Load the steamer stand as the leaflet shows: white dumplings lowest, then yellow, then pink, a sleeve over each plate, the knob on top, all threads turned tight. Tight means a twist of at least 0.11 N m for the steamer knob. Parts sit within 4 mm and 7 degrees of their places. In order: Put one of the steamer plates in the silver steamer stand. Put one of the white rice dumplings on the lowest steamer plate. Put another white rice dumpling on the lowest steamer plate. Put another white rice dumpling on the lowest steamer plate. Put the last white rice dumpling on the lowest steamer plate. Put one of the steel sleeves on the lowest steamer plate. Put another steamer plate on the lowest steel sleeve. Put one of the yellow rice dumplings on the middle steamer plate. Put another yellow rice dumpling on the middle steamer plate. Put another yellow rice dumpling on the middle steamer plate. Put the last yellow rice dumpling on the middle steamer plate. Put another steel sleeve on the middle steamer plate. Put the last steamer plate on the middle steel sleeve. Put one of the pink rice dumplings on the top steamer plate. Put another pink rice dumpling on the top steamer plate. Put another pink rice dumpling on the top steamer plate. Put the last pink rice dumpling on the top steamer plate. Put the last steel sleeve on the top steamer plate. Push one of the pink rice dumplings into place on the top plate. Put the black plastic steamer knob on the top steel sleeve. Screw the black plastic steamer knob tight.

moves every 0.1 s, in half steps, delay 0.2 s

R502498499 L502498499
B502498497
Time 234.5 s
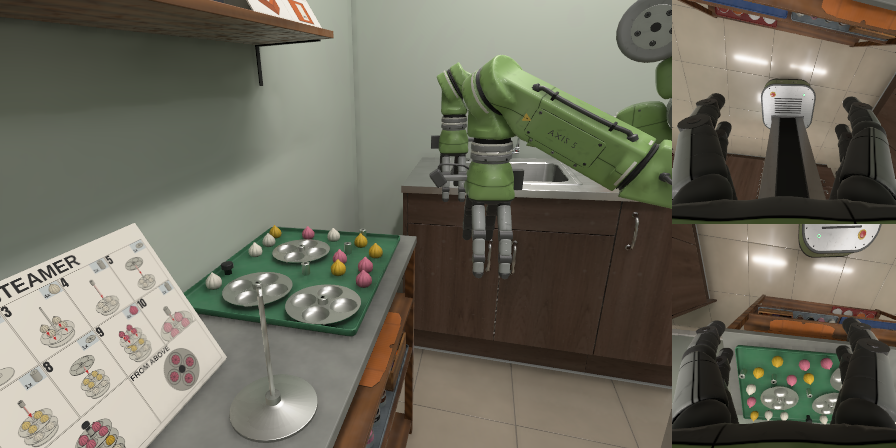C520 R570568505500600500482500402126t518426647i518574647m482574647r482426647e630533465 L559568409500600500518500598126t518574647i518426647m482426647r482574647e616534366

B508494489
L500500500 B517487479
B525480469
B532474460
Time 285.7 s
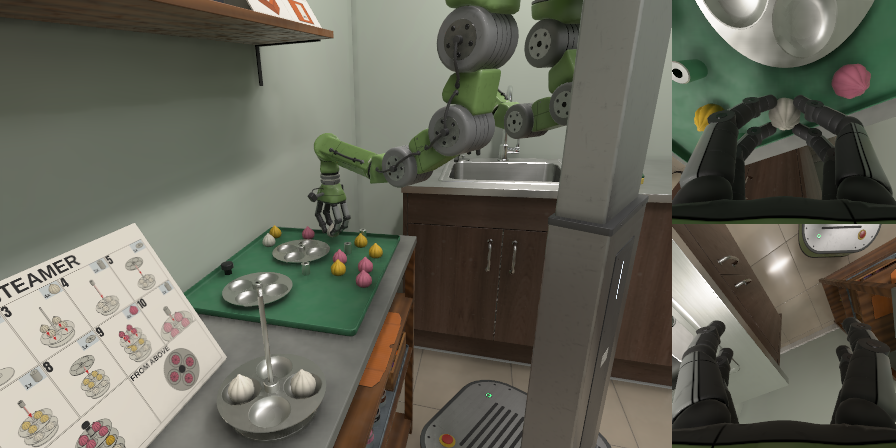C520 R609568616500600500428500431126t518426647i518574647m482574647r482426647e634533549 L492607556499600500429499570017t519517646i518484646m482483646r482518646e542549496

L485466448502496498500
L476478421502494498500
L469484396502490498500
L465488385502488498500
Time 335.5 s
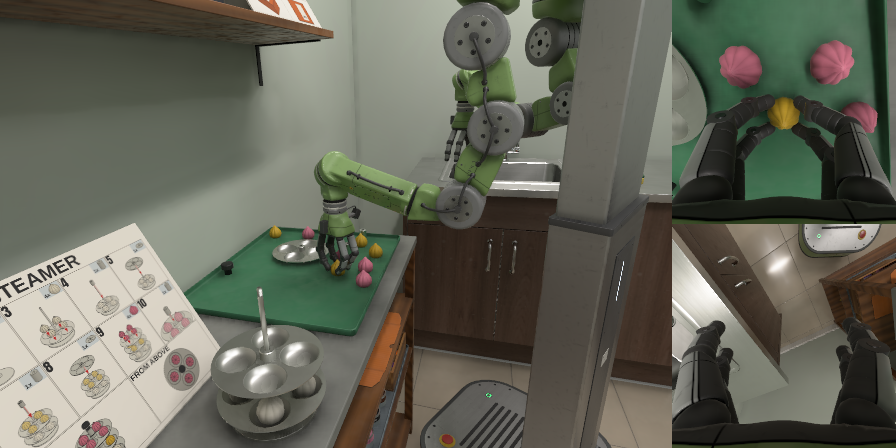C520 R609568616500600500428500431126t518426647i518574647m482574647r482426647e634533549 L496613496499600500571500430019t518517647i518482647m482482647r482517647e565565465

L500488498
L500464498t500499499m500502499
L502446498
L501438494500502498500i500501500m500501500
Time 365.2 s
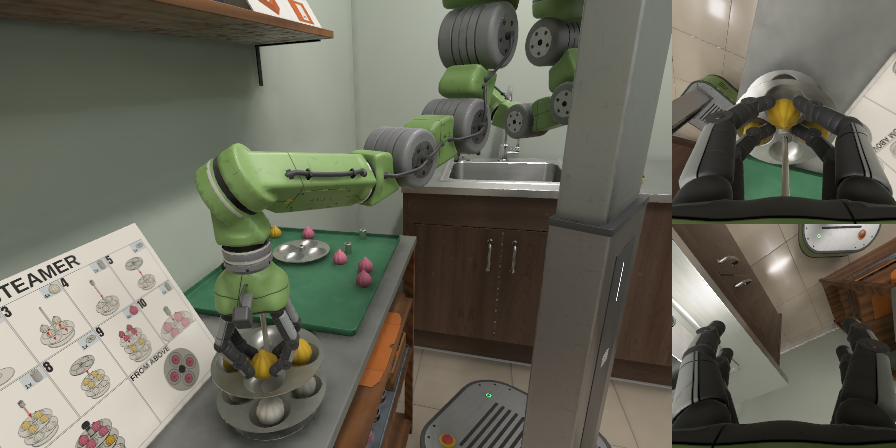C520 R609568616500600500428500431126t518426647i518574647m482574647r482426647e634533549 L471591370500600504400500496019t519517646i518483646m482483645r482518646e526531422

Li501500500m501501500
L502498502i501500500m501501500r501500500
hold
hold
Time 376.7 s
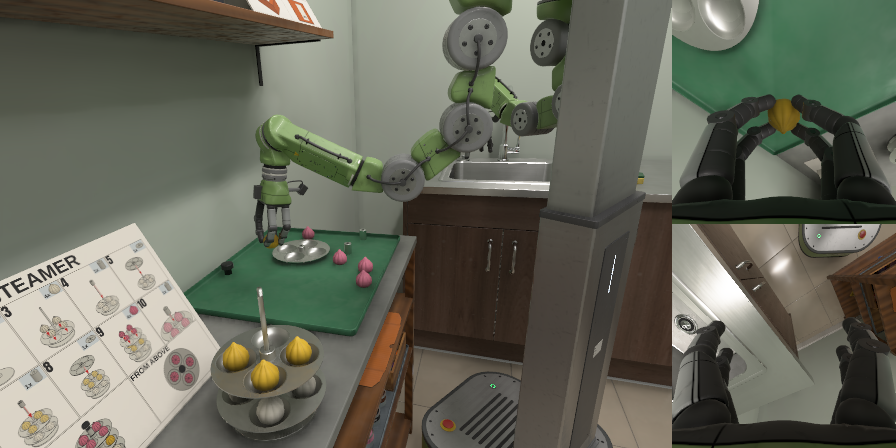C520 R623568627500600500423500436126t518426647i518574647m482574647r482426647e642533558 L457589481487599492560501420017t519515647i518483647m482483647r482516646e537554481

L520488372499458498500
L519488374499458498500
L519488374499458498500i500507497r500494498
L518488372499458498500
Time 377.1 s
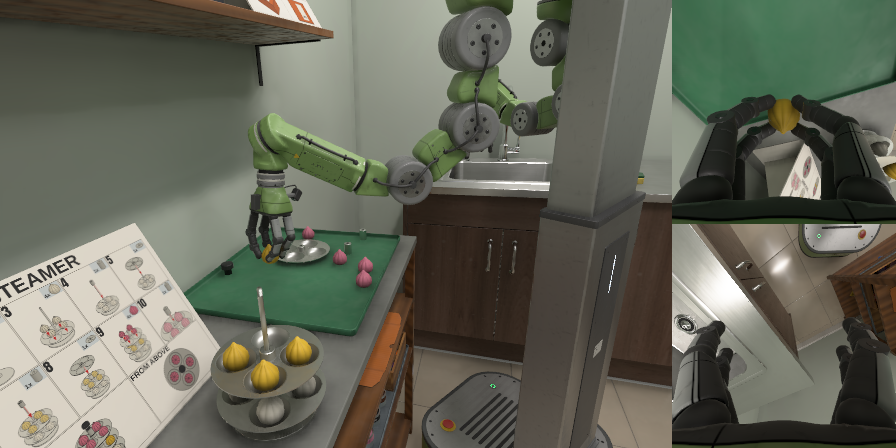C520 R623568627500600500423500436126t518426647i518574647m482574647r482426647e642533558 L461587454492599489582501442017t519515647i518483647m482483647r482516646e537553472

L521488374501458498500
L519486376502458499500
L519488376500458500500
L519490376500460500500
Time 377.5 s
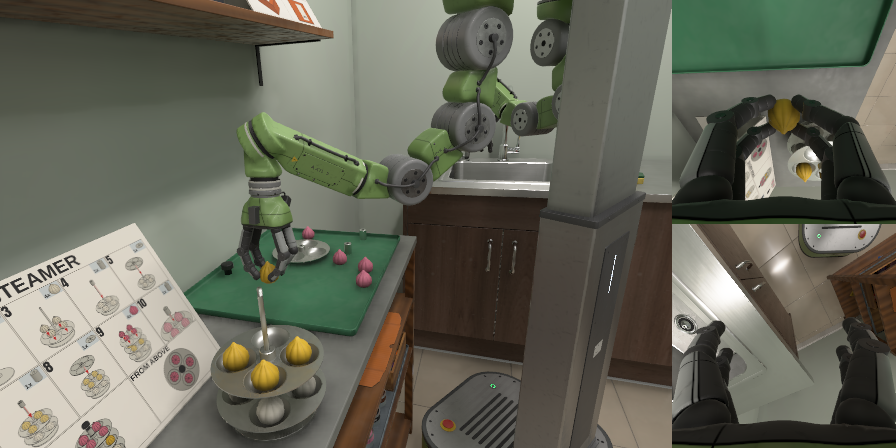C520 R623568627500600500423500436126t518426647i518574647m482574647r482426647e642533558 L465584426497599489596500471016t519515647i518483646m482483647r482517646e533549461

L519494383500462500500
L518498395500466500500
L514504423500474500500
L509512458498486501500
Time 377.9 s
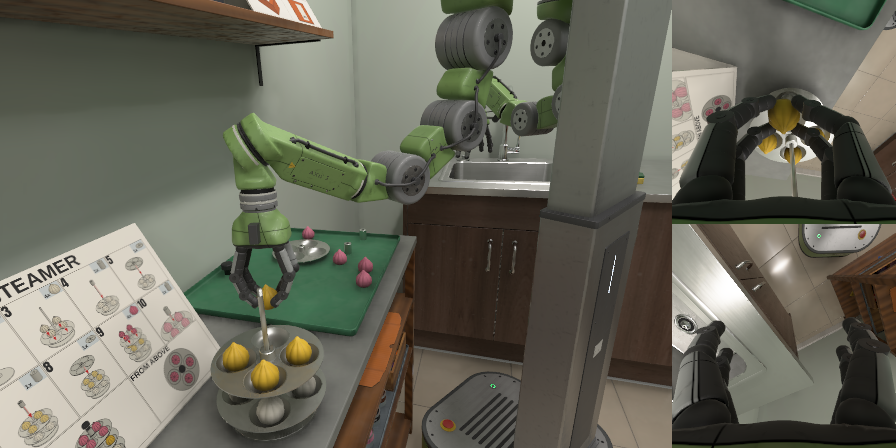C520 R623568627500600500423500436126t518426647i518574647m482574647r482426647e642533559 L468584401500600490600500500016t519515647i518483646m482483647r482517646e529545448

L504512486
L501504498
hold
hold
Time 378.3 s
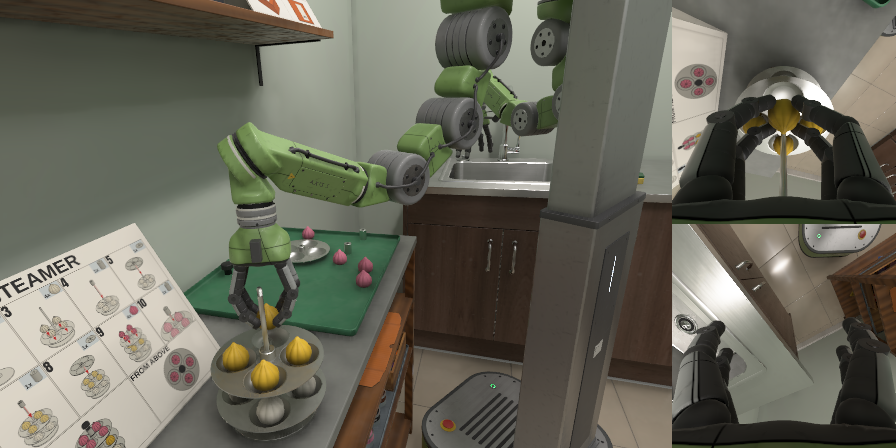C520 R623568627500600500423500436126t518426647i518574647m482574647r482426647e642533559 L469586395501599490600500506016t519515647i518483646m482483647r482517646e528544446

hold
hold
hold
hold
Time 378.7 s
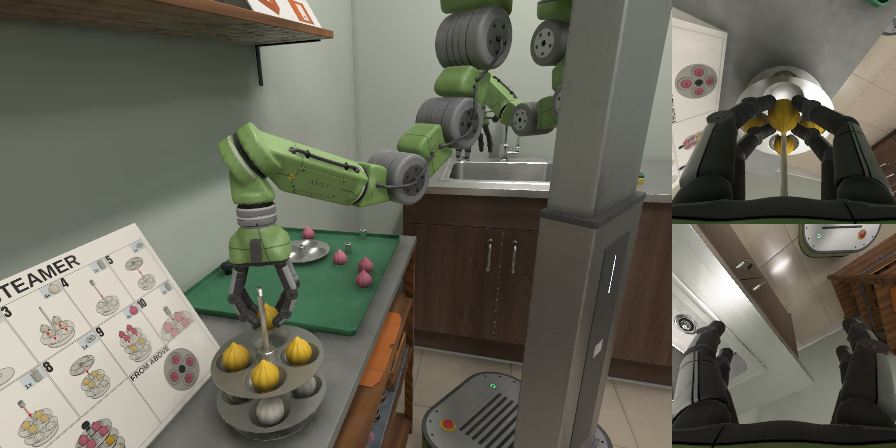C520 R623568627500600500423500436126t518426647i518574647m482574647r482426647e642533559 L469586395501599489600500506016t519515647i518483646m482483647r482517646e528544446

hold
L502498501500498500500
L502506501t499497499i501505498m501505498r501495499
L504520499i501504499
L504528499m501504499r501496499
L502526501t500497499i500503499m501504499r501496499
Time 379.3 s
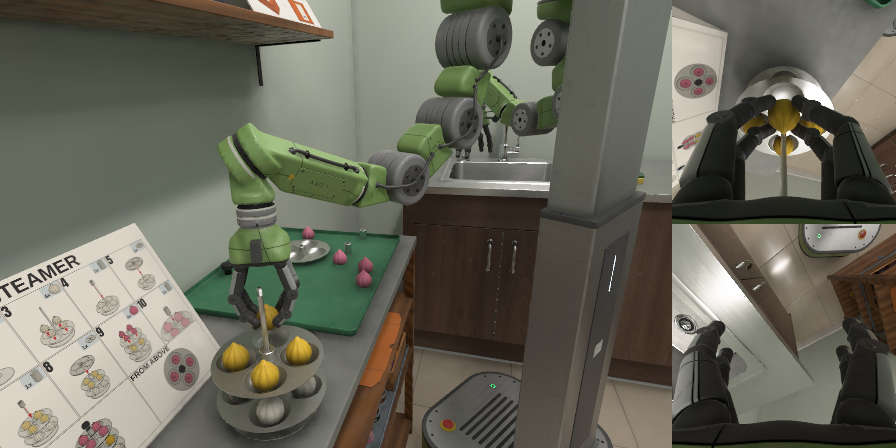C520 R623568627500600500423500436126t518426647i518574647m482574647r482426647e642533559 L469588395501599489600499507017t519515647i518483646m482483646r482517647e528545446

L502516501501500502500m501503499
Lt500498499
hold
hold
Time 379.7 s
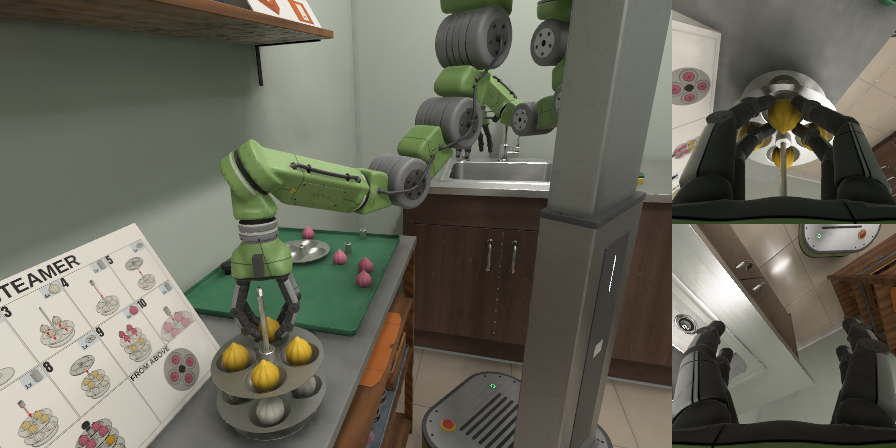C520 R623568627500600500423500436126t518426647i518574647m482574647r482426647e642533559 L469592395501599490600500507017t519515647i518483646m482483647r482517647e529547446

hold
Li500502499m500503499r500497499
Lt500499500i500501500m500501500r500499500
Lt500501500i500499500m500499500r500501500
Lt500502500i500499500m500499500r500502500
Lt500502500i500498500m500498500r500502500
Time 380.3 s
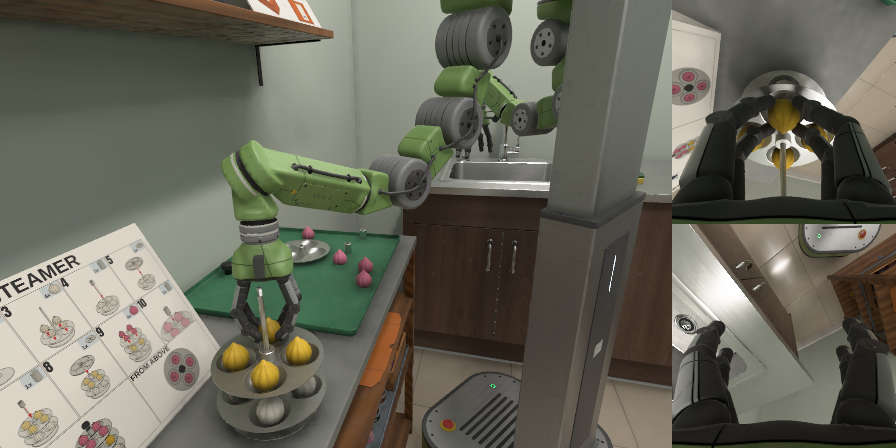C520 R623568627500600500423500436126t518426647i518574647m482574647r482426647e642533559 L469592395501599490600500507019t519517647i518482646m482482647r482518647e529547446

L502498499t500503500i500497500m500497500r500503500
Lt500504500i500496500m500496500r500504500
Li500497500
Li500499500m500499500
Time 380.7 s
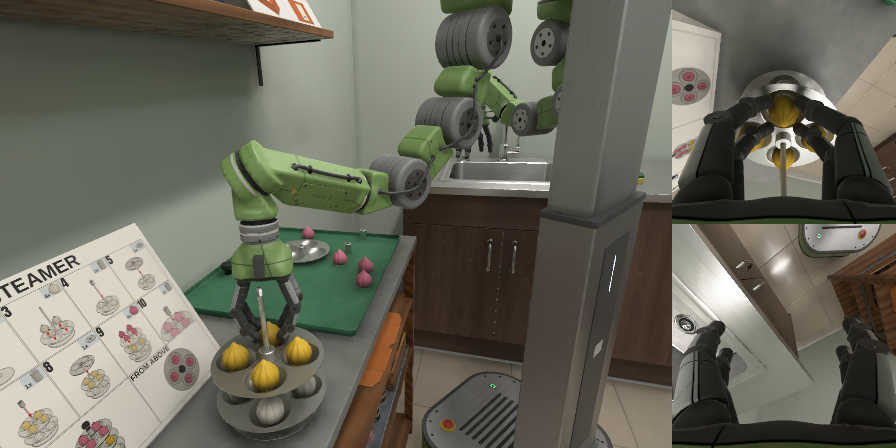C520 R623568627500600500423500436126t518426647i518574647m482574647r482426647e642533559 L469592395501599490600500507025t519520647i518479646m482479647r482521647e529547446

hold
L502494501
L502474501r500499500
L502452501
L504444505
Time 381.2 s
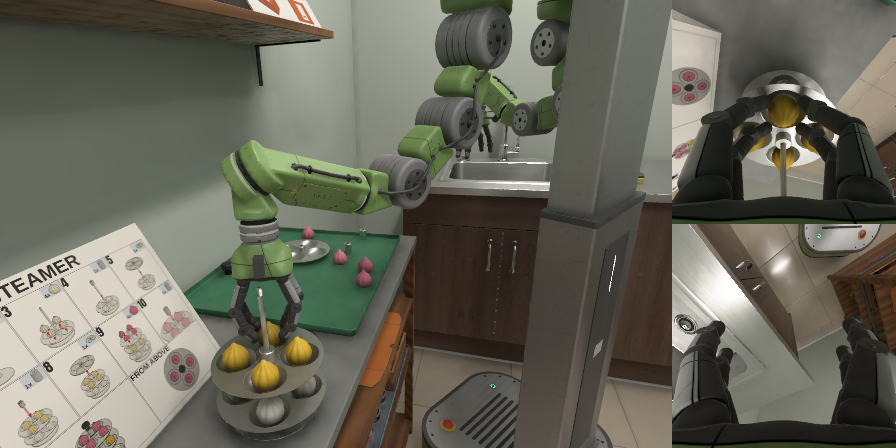C520 R623568627500600500423500436126t518426647i518574647m482574647r482426647e642533559 L469591395501599490600500507028t519522647i518478646m482478647r482523647e529546446

L507448517498502499500
L513468548496502499500
L521490583494502500500
L526504607489504499500
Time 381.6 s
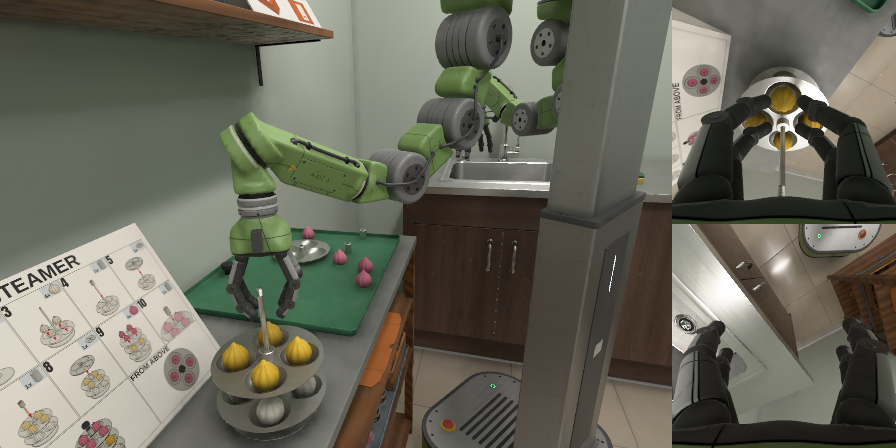C520 R623568627500600500423500436126t518426647i518574647m482574647r482426647e642533559 L470580398500599488600500506028t519522647i518478646m482478647r482522647e530545449

L530514620487506497500
L531520624489506499500
L530522622491504498500
L530524622489504499500
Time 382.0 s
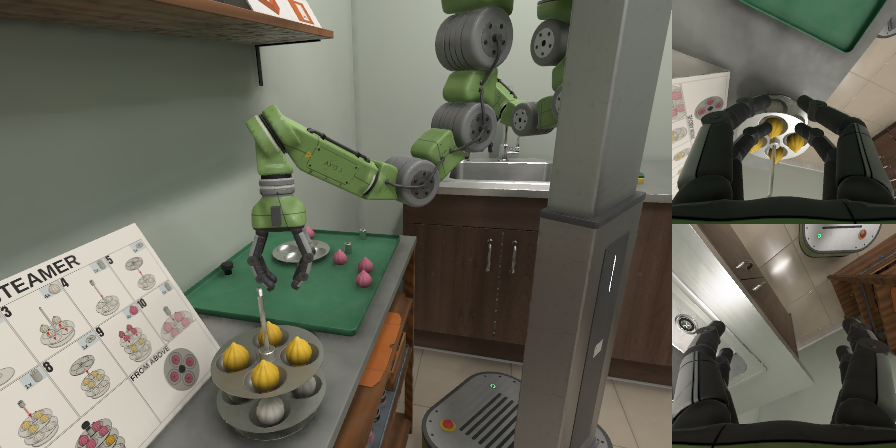C520 R623568628500600500423500436126t518426647i518574647m482574647r482426647e642533559 L476582425500598479600501502028t519522647i518478646m482478647r482522647e541553465

L530524622489504499500
L532524622491502498500
L533524624491502498500
L533522624491502498500
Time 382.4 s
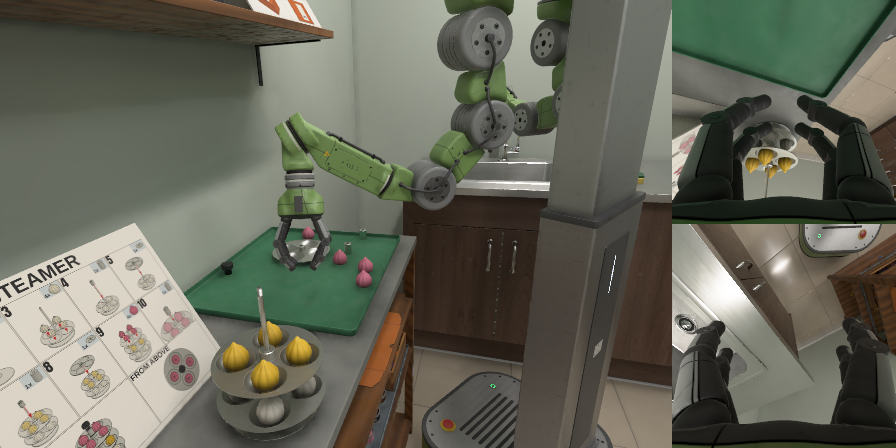C520 R623568627500600500423500436126t518426647i518574647m482574647r482426647e642533558 L482587452499596470600500500028t519522647i518478646m482478647r482522647e553558476

L530520622491502498500
L533520624490502501500
L534520621490500501500
L534518623489500499500
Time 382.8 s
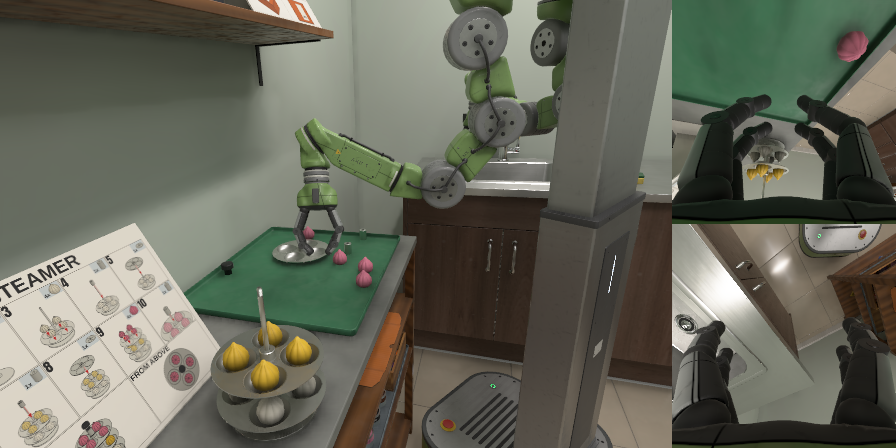C520 R623568628500600500423500436126t518426647i518574647m482574647r482426647e642533558 L488591475499593463600500498028t519522647i518478646m482478647r482522647e560557481

L536518623487500499500
L538518622484498500500
L538518620481498499500
L535518611481498499500
